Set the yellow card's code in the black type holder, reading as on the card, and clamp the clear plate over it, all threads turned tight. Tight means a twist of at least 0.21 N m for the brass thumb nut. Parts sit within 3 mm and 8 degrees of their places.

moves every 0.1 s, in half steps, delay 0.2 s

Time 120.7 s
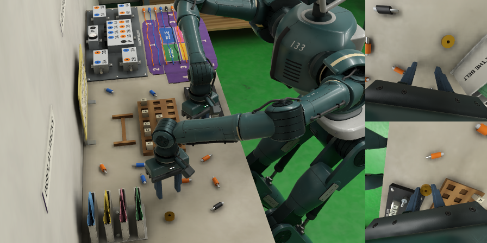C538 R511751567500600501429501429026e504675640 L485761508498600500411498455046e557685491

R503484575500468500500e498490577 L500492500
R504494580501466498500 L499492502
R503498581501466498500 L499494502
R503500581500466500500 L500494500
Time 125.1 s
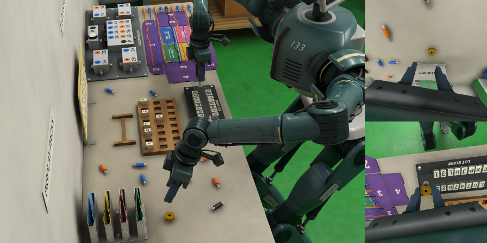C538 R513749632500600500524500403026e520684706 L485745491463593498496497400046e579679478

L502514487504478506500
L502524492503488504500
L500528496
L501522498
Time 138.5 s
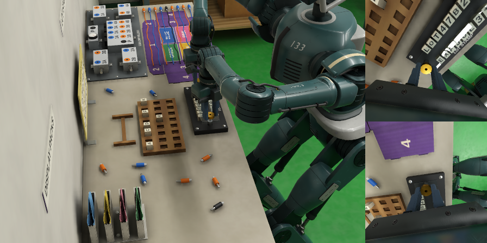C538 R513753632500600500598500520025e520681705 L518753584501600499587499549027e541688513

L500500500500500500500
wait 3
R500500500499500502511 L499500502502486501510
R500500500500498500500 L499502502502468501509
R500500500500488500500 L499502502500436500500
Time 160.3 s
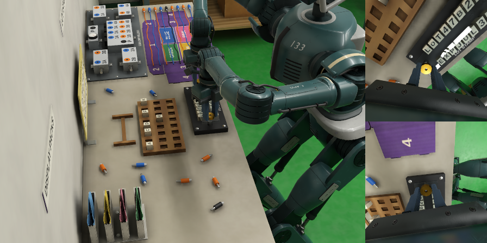C538 R513754632500600501595500531036e519683705 L518753584501600500578499562034e541689512

R500500500500392500500e500502500 L500498500499392502500
R499500497500390500500 L500500500499390502500
R498500499500390500500 L500500500499390502500
R499500502502390501500e500500500 L500500500500390500500
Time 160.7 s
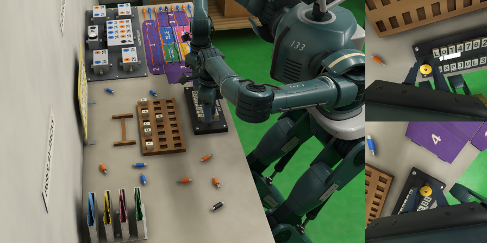C538 R513754632500600500540500592036e520684705 L518754584501600501504499600036e541687512

R500500500502390501500 L500500500500390500500e503482504
R501500498500388500500 L500500500499390502500
R500500500500390500500 L500500500499390502500
R500500500500390500500e500500500 L500500500499388502500
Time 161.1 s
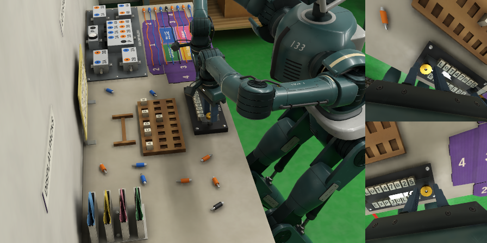C538 R513754632500600500468500595036e520684705 L518753584500600501437499578036e542684513

R500500500500390500500 L500500500500390500500
R500500500500390500500 L500500500500390500500
R500500500500390500500e500500500 L498500499499390502500
R500500500500390500500 L500500500499390502500
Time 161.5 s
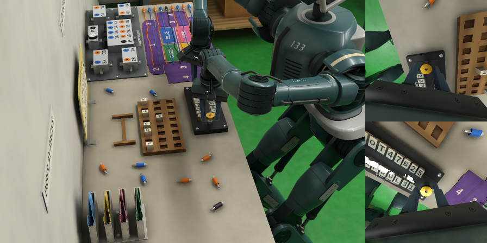C538 R513754632500600500405500531036e520685706 L518754584499600501400499495036e542682513

R500500500500388500500 L500500500499390502500
R499502502502390501500e499504502 L500500500500390500500
R499500502502390501500 L500500500500388500500
R500500500500390500500e500498500 L501500498497388501500e503476512
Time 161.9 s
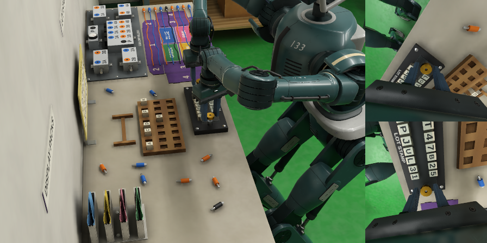C538 R513754632500600500408500460036e519686706 L518754584499600500428499430036e542678515

R501500498500390500500 L501500498497390501500
R500500500500390500500 L500498500499390502500
R500500500500388500500 L500500500499390502500
R500500500500390500500e500500500 L499500502499390502500
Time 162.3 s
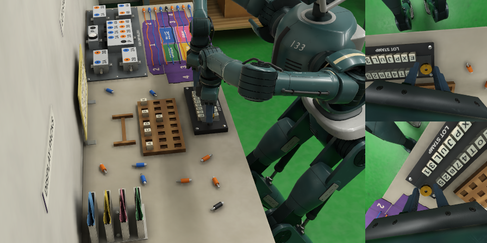C538 R513754632500600500467500405036e519686706 L518754584499600499503499400036e543674517

R500500500500390500500 L500500500500390500500
R500500500502390501500 L500498500500388500500
R500500500502390501500e500498500 L500500500499388502500
R500500500500396500500 L500500500499398502500e508474515
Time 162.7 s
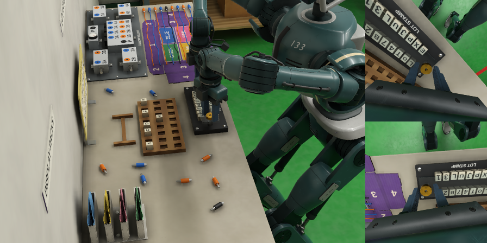C538 R513754632500600500548500412036e519687706 L518754584501600499576499435036e544670519

R500500500500434500500 L501500498500436500500
R500500500
hold
L500500500500500500500
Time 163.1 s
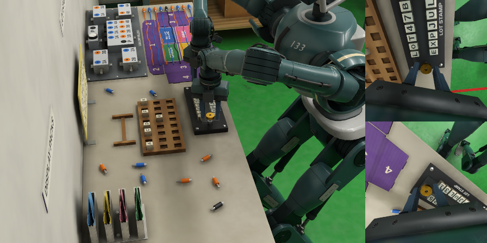C538 R513754632500600500584500446036e519686706 L518754584501600499598499479036e545666521

hold
hold
R500500500500506500464 L500500500500506500464
R500500500500518500500 L500500500500518500500
R500500500500550500500 L500500500500552500500
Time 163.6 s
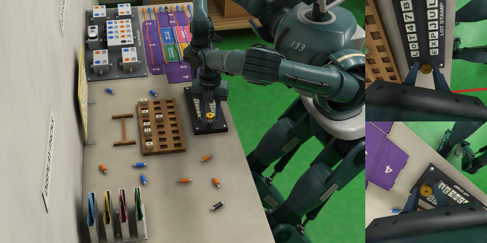C538 R513754632500600500583500444031e519686706 L518754584501600499597499477036e545666521

R500500500500584500500 L500500500500586500500
R500500500500600500500e500494500 L500500500501600498500
R500500500498604499500 L500500500501602498500
R500500500498604499500 L500500500501604498500
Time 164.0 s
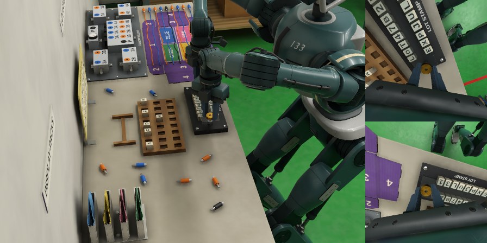C538 R513754632500600501542501409025e519686706 L518754584500600499571499430025e544670519

R500500500498604499500 L500500500501604498500
R500500500498602499500e502494501 L500500500501604498500e496514494
R500500500498604499500 L500500500501604498500
R500500500498604499500 L500500500500604500500
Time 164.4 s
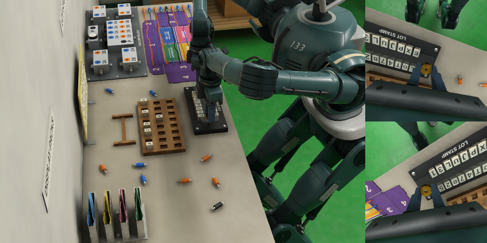C538 R513754632500600501466501406025e519686706 L518753584499600499502499400025e543674517

R500500500498604499500 L500500500500604500500
R500500500499602502500e502494501 L500502500501602498500
R500500500499602502500 L500502500501602498500
R501500498500604500500 L500502500501604498500
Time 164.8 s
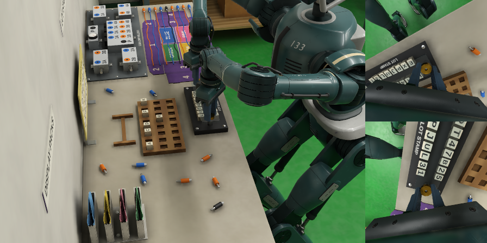C538 R513754632501600500410501456025e519685706 L518753584498600500431499427025e542678515

R501500498500604500500e500496500 L500502500501604498500e500512496
R498500499499604502500 L500502500501604498500
R498500499499604502500 L500502500501604498500
R498500499499602502500e501496503 L500502500501602498500
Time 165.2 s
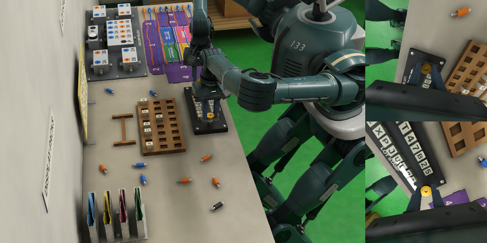C538 R513754632500600500409500542025e520685706 L518754584498600501400498507025e542681513

R498500499499602502500 L500502500502602496500
R498500499499604502500 L500502500502604496500
R498500499499604502500e501498503 L500502500501604498500
R498500499499604502500 L500502500501604498500
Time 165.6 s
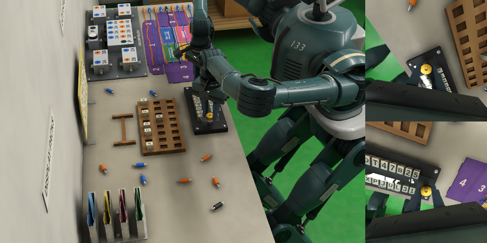C538 R513754632500600500455500589025e520685706 L518754584499600502426498568025e542685512

R498500499497604501500e501494498 L499502502501604498500e499506502
R500500500500492500500 L500500500500492500500
hold
hold
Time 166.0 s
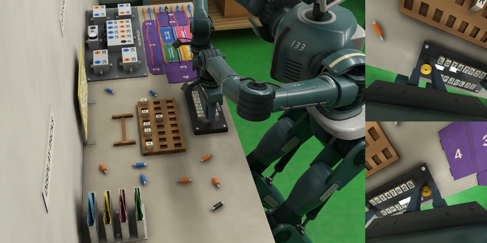C538 R513754632500600500499500600025e520684706 L518754584500600502464499593025e542686512

hold
hold
R500500500500516500500 L500500500500518500500
R500500500500536500500 L500500500500538500500
R500500500500548500500 L500500500500546500500
